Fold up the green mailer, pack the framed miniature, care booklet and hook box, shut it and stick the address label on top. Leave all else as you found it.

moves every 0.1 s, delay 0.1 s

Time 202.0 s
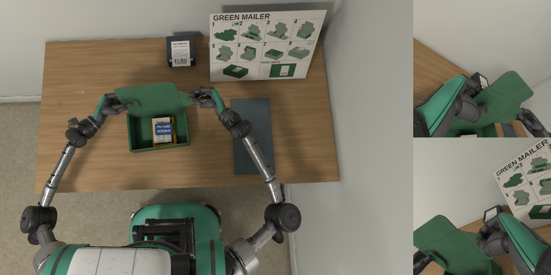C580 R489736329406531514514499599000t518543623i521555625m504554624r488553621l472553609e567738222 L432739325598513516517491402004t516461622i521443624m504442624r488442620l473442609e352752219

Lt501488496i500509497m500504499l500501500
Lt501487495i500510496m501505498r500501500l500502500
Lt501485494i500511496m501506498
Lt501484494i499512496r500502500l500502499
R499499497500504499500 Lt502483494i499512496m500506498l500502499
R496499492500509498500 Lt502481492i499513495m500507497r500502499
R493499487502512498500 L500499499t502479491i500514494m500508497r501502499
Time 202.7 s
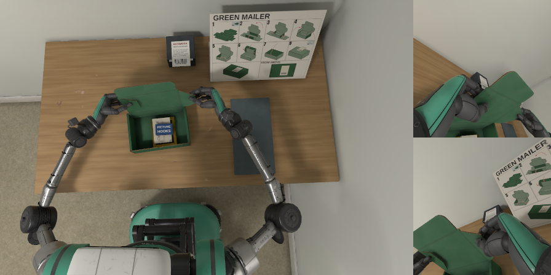C580 R489737329407532516516499599000t518543623i521555625m504554624r488553621l472553609e568737222 L432739325598513516517491402003t515461622i520444624m504443624r487443621l472444609e352752219

R491498485503513499500
R490498486504514500500e496524489 Lt502477490i500516494l501501500
R489498487505513500500e489534491 Lt502476489m501508496
R488499487505512500500t503520491i499486494m500494497r500499499e485534493 Lt503475488i498516493m501509496
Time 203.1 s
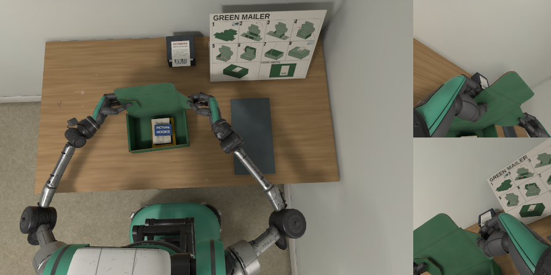C580 R487736324412533535535495594000t518543623i521556625m504554624r488552621l472553609e570739217 L431739324598513516518491402002t516461623i522444624m504444625r488443621l472444609e352752219

R487498488505509499500t501508497i500494498m500498499r500499500
R488499489504505499500t499500500i501500500m500501500r500501500
R490500491504500498500t500499500i501501500m500502501r500503501l500502500
R492502492504497497500t499501499i500499499m500501500r500502500l500501500
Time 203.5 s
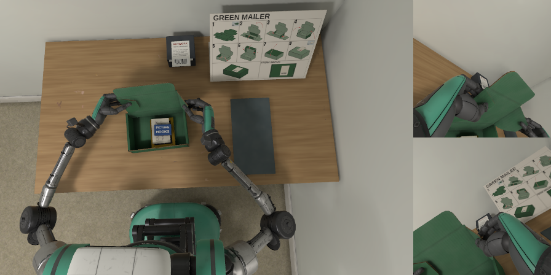C580 R484736320418531549548488587000t518541623i521558626m503553623r488551620l472553609e565750214 L431739324598513516518491402002t516461623i521445625m505444625r488443621l473443609e352752219

R492502492503496497500t499501499i500499499m500501500r500502500l500501500
R491501492502495497500t499500499i500499499m500502500r500502500l500502500 Lt503474488i499517492l501502499
R490501493501495498500t498493499i500504499m500509500r500509501l500510500
R489501494499494499500t497496500i500498499m501506501r500506501l500505500
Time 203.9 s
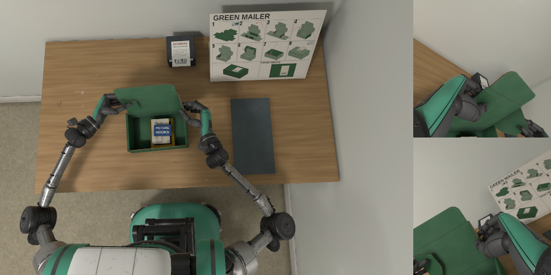C580 R482736317418532547544482588008t519537624i521563626m503556624r488554620l472555609e566750213 L431739324598513516518491402002t516461623i521445625m505444625r488443621l473443609e352752219

R489501494498494500500t496490500i500502499m501509501r500510501l500507500
R490501495498493500500t496493500i500499499m500504501l500507500
R490501496497493500500t496489499i501503498m500507500r500509500l501508500
R491500497497493500500t499497501i501500499m500502501r500504500l500507500
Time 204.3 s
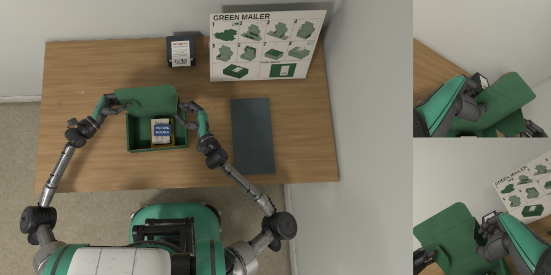C580 R478737315415533541537484591024t515528624i521569626m504565625r488564622l472564610e567748214 L431739324598513516517491402002t516462623i523445625m505444625r488443621l473443609e352752219

R491500498498493500500t501497501i501503499m500505500r500505500l500507500
R492499500498494499500i500502500
R494499501498495499500
R495499501498496500500m500501500
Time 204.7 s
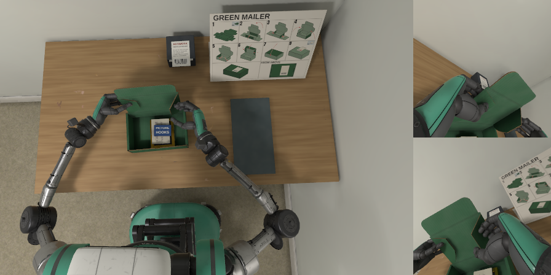C580 R474737314412535531529487595033t515523624i521571624m504570625r488570622l472573610e568744216 L431739324598513516517491402002t516461623i523445625m505444625r488443621l474443609e352752219

R497500500499497500500i500501501 Lt502475488m500510495l501501499
hold
hold
Ri500500501 Ll500499500
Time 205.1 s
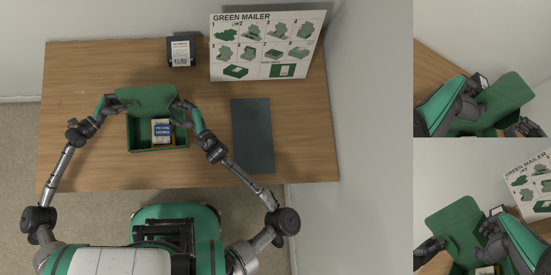C580 R473737314411536527525488596035t515522625i521572625m504571625r488571622l472574610e568742218 L431739324598513516517491402002t516462623i523445625m505444625r488443621l474443609e352752219

hold
hold
Ll499500500
R501500500t500498500i500502500m500502500r500503500l500502500
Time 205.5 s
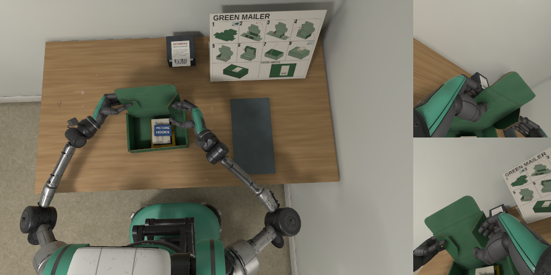C580 R473737314411536527525488596034t515522625i521572626m504571625r488571622l472574610e568742218 L431739324598513516517491402002t516462623i523445625m505444625r488443621l474442609e352752219

R510500496499499500500i500503500
R521499492498498499500
R523499496497495499500t500498500i500504500m500501500l500502500e519466490
R522500504496493499500m500501500e514465497
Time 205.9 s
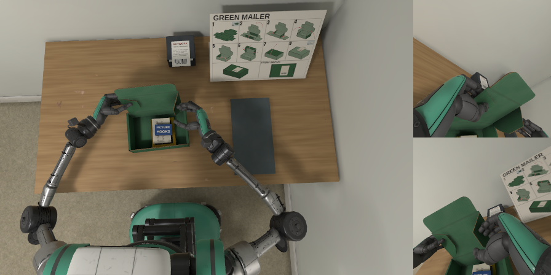C580 R478737312410537525522490597038t515521624i521574626m504573625r488574622l472575610e571738215 L432739324598513516517491402002t516462623i523445625m505444625r488443621l473442609e352752219

R521500510495492500500e507476501
R517500513494491504500i500500499e499495505
R512500514494490509500i500498500e492513508
R509502515494490512500
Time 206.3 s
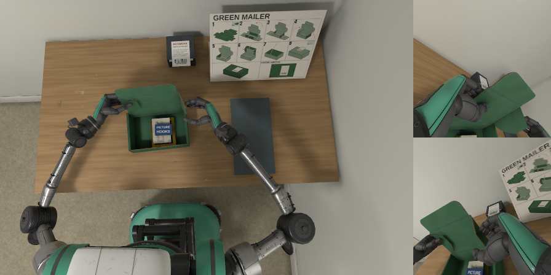C580 R486737316407535510510498599041t515519624i521576625m504574625r488574622l472577610e575729215 L432739324598513516517491402002t516462623i523445625m505444625r488443621l473442609e352752219

R508502518493489514500
R504502520492486514500
R494503521493483511500 Lt503475489i497517492m500511494
R484502519495483507500
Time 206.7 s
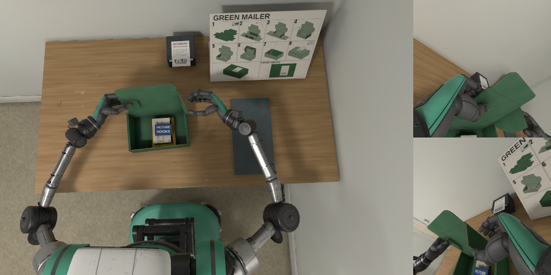C580 R488737323402517490491509599040t515519624i521574626m504574625r488574622l472577610e566740222 L432739324598513516517491402002t516462623i523445625m505444625r488443621l473442609e352752219

R476501512497488503500
R473500505499494500500t501501500i500499500r500497500l500498500
R474500500500499499500t501508499i500496499m500499500r500494500l500494500
R473500496500502500500t502519496i500491498m500496499
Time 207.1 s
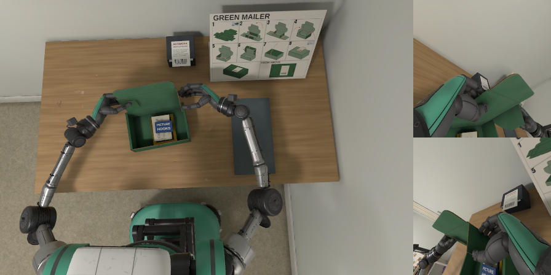C580 R480737328404512475476512596043t514517625i521574625m504574625r488573622l472576610e554743234 L430739325598513517518491402002t516463623i525447624m504445624r488443620l473442609e352752219

R473502495500503500500t503531492i500485497m500493498 Lt503471486i495513494m500507497
R474502494501502499500t504538488i500482496m500491498
R475501494501500499500
R476501493501499499500
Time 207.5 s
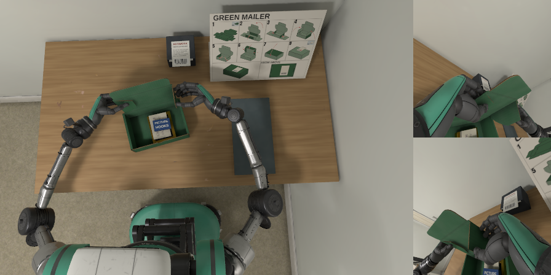C580 R476737329402512484485511598035t513525624i521582625m504567623r488568622l472571610e554743234 L428739324598513517518491402002t513463623i523446624m504445624r488444620l473442609e350751218

R479501494500499499500i499471495
R483501494500499500500t504525491
R484500493500498500500e500498502
R485500492500497499500
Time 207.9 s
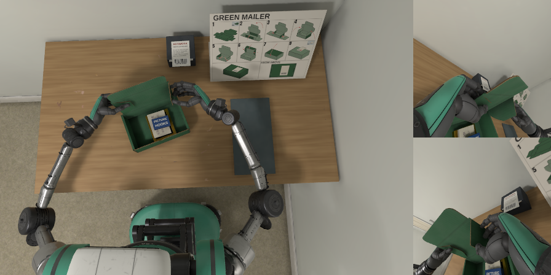C580 R473737330401513489490511599030t513531622i521587625m504565623r488568622l472571610e555743233 L429738324598513517518491402004t513464623i523446624m503445624r488443620l473442609e351751218

R485500493500497499500
R485500493
R485500493501496500500
R485500492501496500500
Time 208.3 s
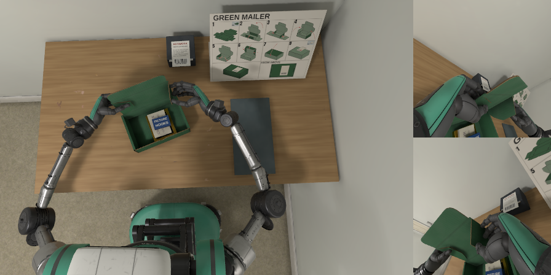C580 R472737330401513492493510599030t513532622i521589625m504565623r488568622l472571610e556742233 L429738324598513517519491402004t513465623i523446624m503445624r488444620l473442609e351751218

R485500492500496500500
hold
hold
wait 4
R494500493t504519493i500470497m500501500r500501500
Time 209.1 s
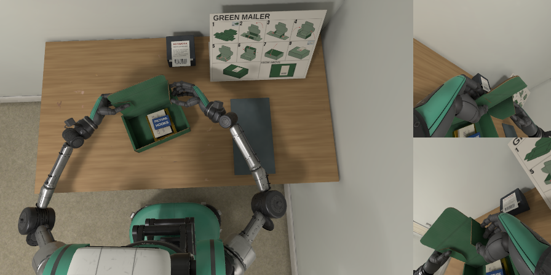C580 R472737330401513494495510599029t513533622i521590625m504565623r488568622l472571610e557742232 L429738324598513517519491402004t513465623i523447624m503445624r488444620l473442609e351751218

R502500495t503509497i500472498m500504501r500503500l500503500
R507500497t502492501i500482499m500510502r500508500l500507500
R510499500t502484502i500488500m500512502r500509500l500509500
R512499502t502485501
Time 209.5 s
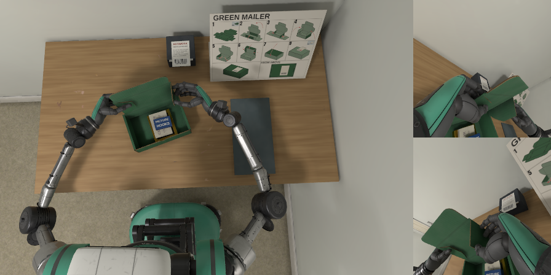C580 R475738329401513491492510599036t514526623i521583626m504571624r488573622l472576610e557742232 L431738324598513517518491402004t513464623i523446624m503444624r488443621l473442609e351752219

R514499504t502489501i500495500
R516500507t501492500i500499500
R515500507t500496500
R509500504t500501500i500501500
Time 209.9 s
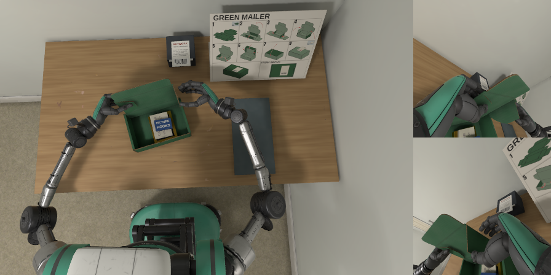C580 R481737331402513489490510599049t516513624i521576625m504578625r488578622l472580610e556743232 L431738324598513516518491402004t513464623i523446624m503444625r488443621l473442609e352752219

R504500501t500503500
hold
Rt499503500
hold
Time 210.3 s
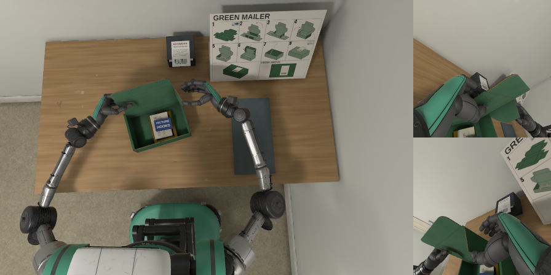C580 R483737332402513489490510599048t515514624i521577625m504578625r488578622l472580610e556743232 L431738324598513516518491402004t513464623i524446624m503444625r488443621l473442609e352752219

Rt499503500
R500500501
Rt500502500
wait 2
R497499511504496500500 Lt505471487i496515493m501509496r500503499
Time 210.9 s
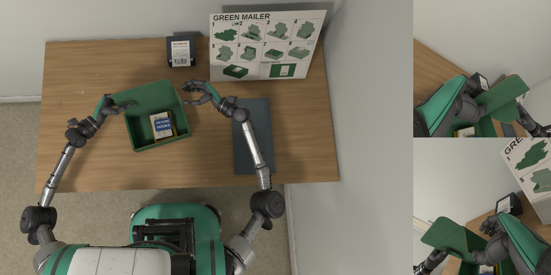C580 R483737332402513489490510599046t515517624i521577625m504578625r488578622l472580610e556743233 L431738324598513516518491402004t513464623i524446624m503444625r488443621l473442609e352752219

R494499519508491501500
R489500519507490501500t501501500
R485501512505492501500
R483500505502495500500
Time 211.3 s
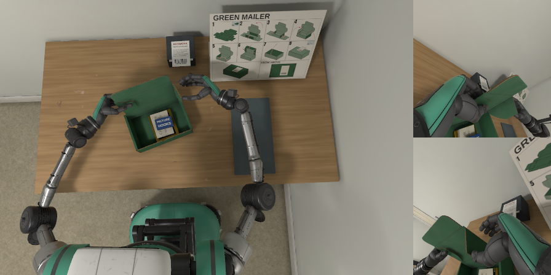C580 R481737338403514480480502598048t515514625i521577625m504578625r488578622l472580610e546742240 L431738324598513517518491402004t513464623i519445624m504444625r488443621l473442609e352752219

R483499500501498500500t499504500
R483499497
R484500496500500500500t499506499
R490500497
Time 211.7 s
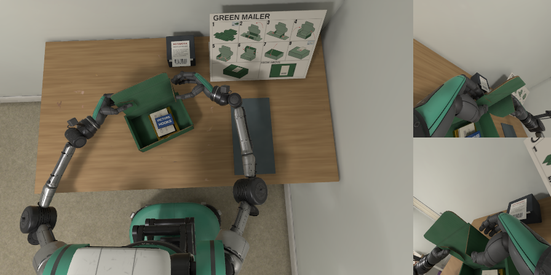C580 R474737338404514475475500597050t515513625i521577625m504578625r488578622l472580610e541742244 L431738325598513517518491402004t513464624i519445624m504444625r488444621l473442609e352752219

Rt500505499r500498500
Rt501506500i500497500m500498500r499500500
Rt501505500 Lt504470486i501516493
Rt501505500i500496500m500497500r500499500l500497500
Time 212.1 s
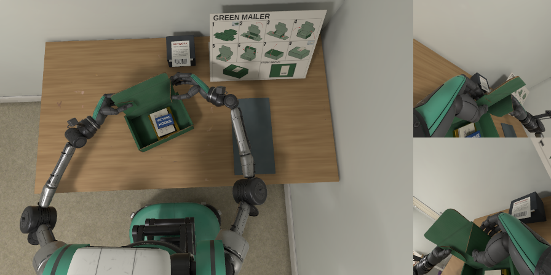C580 R471737337404514475475500597046t515517624i521577625m504578625r488578622l472580610e541743243 L431738324598513517518491402004t513464624i519446624m504444625r488444621l473442609e352752219

R496501499501498500500t501508499i500494499m500497500l500493500 L501501500499500500500
R492501498501496501500t501509499 Li498514494
R490501497501496501500t501511498i499492499m500495499r500498500l500494500
R491500496t500511498i499492499m500495499l500496500e500499501
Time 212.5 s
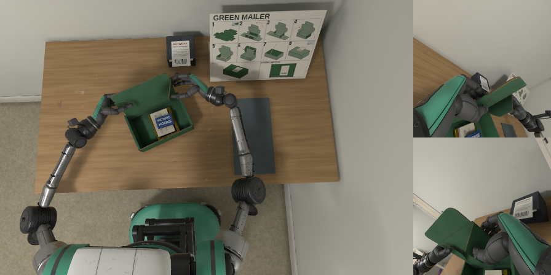C580 R470737337405514473472499596036t516523624i521574625m504575625r488577622l472574610e539743244 L431739324598513517518491402004t513465624i522446624m504444624r488444621l473442609e352752219

R494500496i500492499m500495499r500498500l501500500
R495500496500501499500t500505499m500496500r500498500l501499499 Lt503471486i500515493
R495500496499501499500t500505499i500493499m500496500
R496500496499502500500t501506499i500492499m500496500r500498500
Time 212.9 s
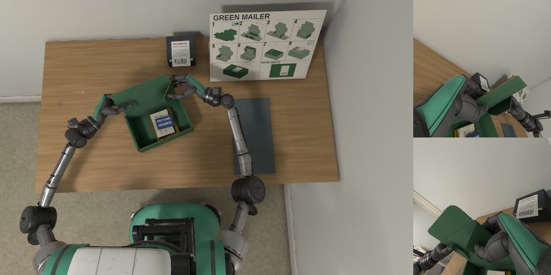C580 R467738335405514472471499596024t516531622i521569625m504570624r488575622l473572609e540743244 L431738324598513517518491402004t512464624i519446624m504444624r488444621l473442609e352752219

R496500496t501507499i500492499m500496500r500498500
R496499496500501500500t501508498i500492498m500496499r500498499l500499500
R497499497500501500500t501509498i499492498m500496499r500497499
R497499497500501500500t501509497i499491498m500496499
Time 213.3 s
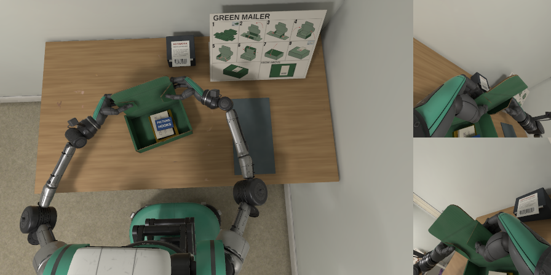C580 R466738334405514474473500596016t516535622i521565625m504566624r488573622l473571609e541744243 L432738324598513517518491402004t512464623i519446624m504445624r488444621l473442609e352752219

R498499498500501500500t501509497i500491498m500496499
R498499497500501500500t501509497i500491498m500496499r500499500
R498499498500502500500t501509498i500492498r500499500 Lt503471487i501516493
R498499498t501509498i500491498m500497500
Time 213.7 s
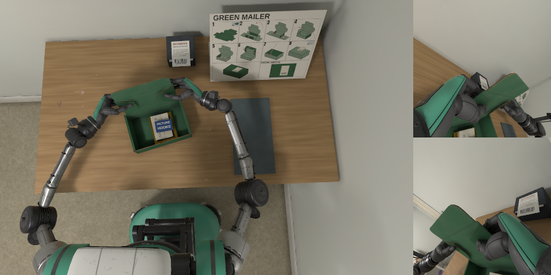C580 R465737333404514475475500597005t516540621i521560624m504561623r488570621l473570609e543744242 L432738324598513517518491402004t512464623i519445624m504444625r488444621l473442609e352752219

R498499498t501510497i500490497m501497500r500499500l500499500
R497499498500500500500t501512495i499488496m501495499r500498500 Lt502472487i499514494
Rt502514495i499487496m500495499
Rt502515494m500495499
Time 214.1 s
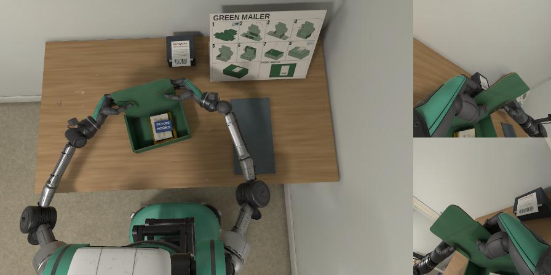C580 R465737333404514477477500597003t516541621i521559624m504560624r488569621l473570609e544745241 L431739324598513517518490402004t513464623i522445625m504444625r488444621l473442609e352752219

Rt502516493i500486495m500494498r500498500l500499500
Rt502518492i499485494m500493497
Rt503519491i499484494r500498500
hold
Rt503521490i500483493m501492496r500498500l500499500
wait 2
R499499496500501500500m501491497r500498500l500499500 L501500501503501501500
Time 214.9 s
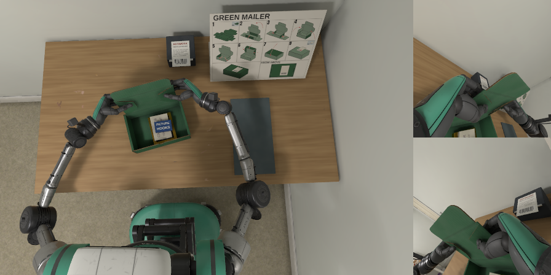C580 R465737333404514477477500597002t515541622i521558625m504559624r488565621l473568609e544745241 L431739324598513517518490402004t513464623i522445625m504444625r488444621l473442609e352752219

R500499494501503500500 L501500502505502501500
R501499493502503500500 L501500502506503501500
R500499493503503501500m500491496r500498500l500499500 L501500502507503501500
R500499493503503501500 L501500502507503502500
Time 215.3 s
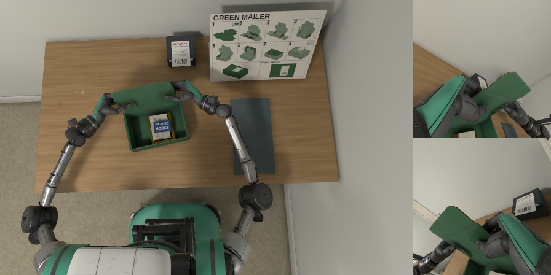C580 R466737331403514480480499598002t516541622i522558625m505558624r488563621l473567609e546746238 L431739325598513515515496401004t513464623i522445625m504444625r488444621l473442609e353753219

R501499492504503500500 L501500501507503502500
R501499492505502500500t503522490r500498500l500499500 L501500500507504502500t500473488i498514494m501509495
R500500492506502500500 L501501499507504502500
R500500491506502499500 L501501498507504502500
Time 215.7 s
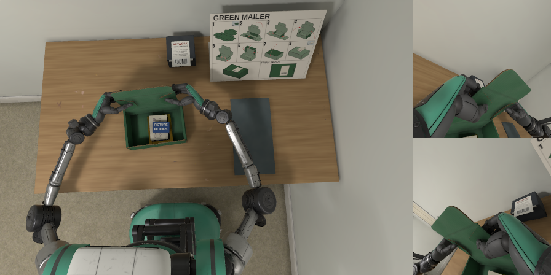C580 R466737329402515486485493599002t516541622i521558625m504558624r488561621l473566609e550748234 L431739325598515511510506401004t514463623i523444625m504444625r488444620l473442609e355755220

R500500490507502499500m500491495r500498500l500499500 L500502497507504502500e505505500
R499501490507501499500 L500502497508504502500
R499501491508501499500 L500503497508504503500
R499502491508502499500r500498499l500499500 L500503497508505503500
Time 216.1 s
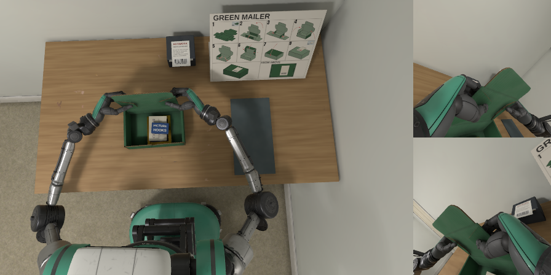C580 R467738325402517490488484598002t516541622i521558625m504558624r488559621l473565609e552750231 L432739323598516506504516401004t514463623i523444625m504445625r488445620l473442609e358757220

R499502492507502499500 L500503497507505502500
R499502494
L500502501502500501500t497474488i497516493
L500502501
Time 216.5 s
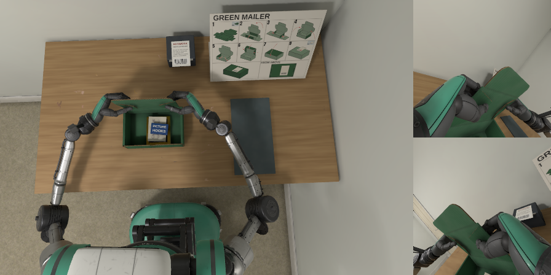C580 R467738322402519495490475596002t516541622i522558625m504557624r488557620l473564609e553753227 L432739322598518502498524403004t515463623i523444625m504445624r488445620l473442609e360760220

hold
Lt497480492i499513495m500507497
Lt499493498i500504499m500502499
Lt500501500i500499500m500499500r500499500l500499500
Lt500501500i500499500r500498500l500498500
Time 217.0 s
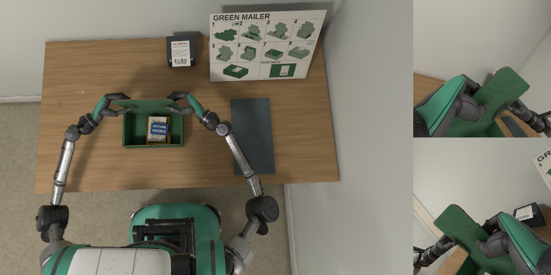C580 R467738322402519495490475596002t517541622i522558625m504557624r488557620l473564609e553753227 L432739322598519503498525403005t515464624i522443626m504444625r488445620l473442609e360760220

Lt499502500i500498500m500498500r500497500l500497500
L500500501t499502500i500498500m500497500r500497500l500497500
Lt500505500i500494500m500494500r500494501l500494500
Lt500512500i500489500m500488501r500490501l500490500
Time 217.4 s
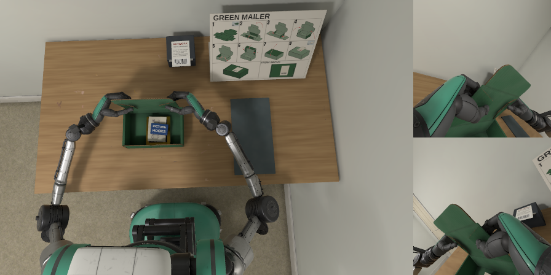C580 R467738322402519495490475596002t517541622i522558625m504557624r488557620l473564609e553753227 L432740322598519503498525403011t515467624i522441626m504442625r488442620l473439609e360760220

Rt501521490m501491495l500499500 Lt500518500i499485500m500486501r500484501l500488501
Lt500517500m500488501l499488500
Lt500513500m500493500l499492500
Lr499497500
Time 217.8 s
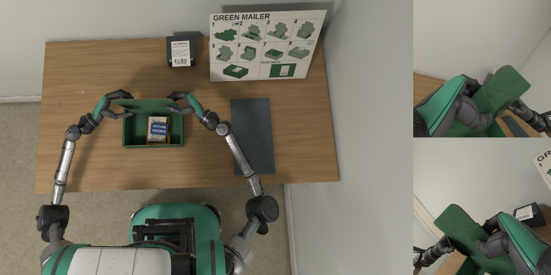C580 R467738322402519494490475596002t517540622i522558625m505557623r488557620l473564609e553753227 L432740322598519503498525403045t515486624i521426626m504427626r488426621l473425609e360760220

L499500500t501502500
L494499500498500499500t501498500
L488499500496501498500t501496500
L479498499495500497500t500495500
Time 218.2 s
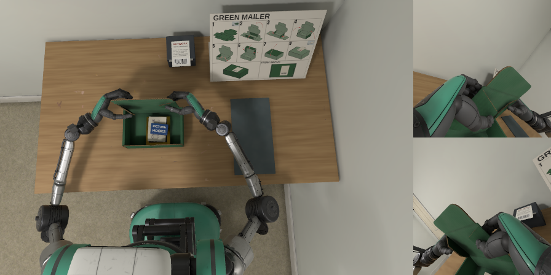C580 R467738322402519494490475596002t517540622i522558625m505557623r488557620l473563609e553753227 L430740322598518502498523403050t515490624i521425626m504425625r487425621l472422609e360760220

L473498498495500497500t500494500
L468499497495500497500t500494500
L466500497
L465499498499500501500
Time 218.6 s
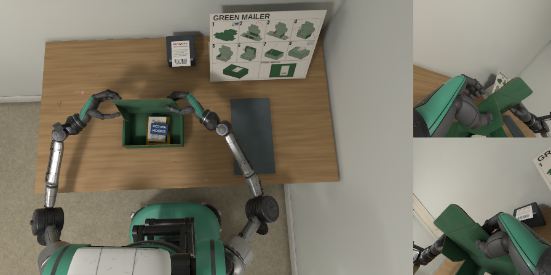C580 R467738322402519494490475596002t517540622i522558625m505557623r488557620l473563609e553753227 L419739321599514501499516401044t515484624i521425626m504425625r487425621l472422609e356758217

L467495499500499504500t500502500i500497500m500496500r500496500l500496500e486489496
L472489503501498509500t499504500i500495500m500495500r500494500l500495500e483481500
L479482508502496514500
L488474514503494521500
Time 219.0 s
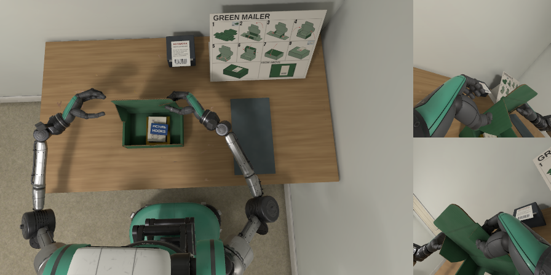C580 R467738322402519494490475596002t517540622i522558625m505557623r488557620l473563609e553753227 L406736322597523503499517401049t515485624i521421626m504421625r487420621l472418609e351754215

L494468518503493527500
Ri498484494m500490495l500499500 L498463521504492530500
L502463522504492530500
L512464519503493525500
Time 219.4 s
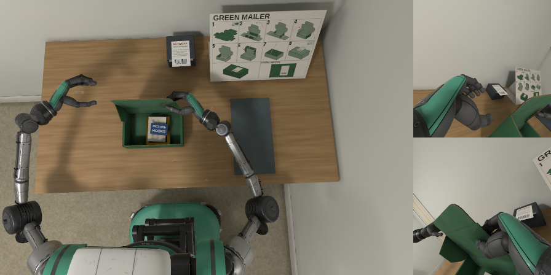C580 R467738322402519494490475596002t517540622i521558625m504557623r488557620l473563609e553753227 L403724330581557514501522403051t515486624i521420626m504420625r487419621l472418609e346739223

L524466515502494519500
L538471510502496511500
Rt501520491m501490494l500499500 L549476506
L556486503
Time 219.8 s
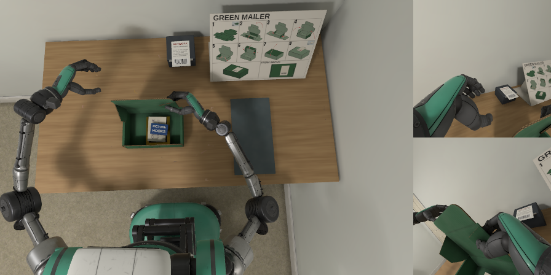C580 R467738322402519494490475596002t516540622i520558625m504557623r488557620l473563609e553753227 L414712336564574521502525403051t515486624i521420626m504420625r487419621l472418609e351726235

L558495500
L559504498
L558509497e523501514
L552511496
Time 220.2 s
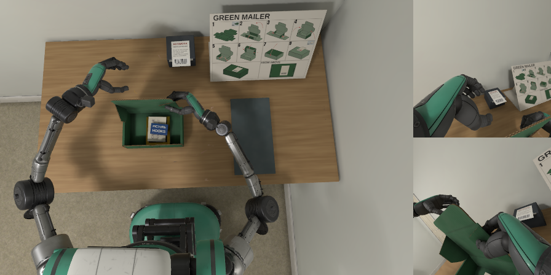C580 R467738322402519494490475596002t516540622i520558625m505557623r488557620l473562609e553753227 L438710336564574521502526403051t515486624i521420626m504420625r487419621l472418609e362725243

L545511496
L537509497
L530508497
L517505498
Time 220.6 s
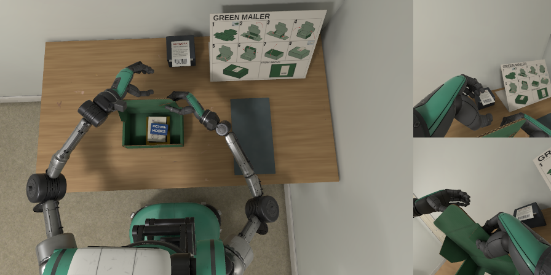C580 R467738322402519494490475596002t516540622i520558625m505557623r488557620l473562609e553753227 L456715335564574521502526403051t515486624i521420626m504420625r487419621l472418609e371726248

Rt500520491
L500500500
hold
L500499499
L501497491
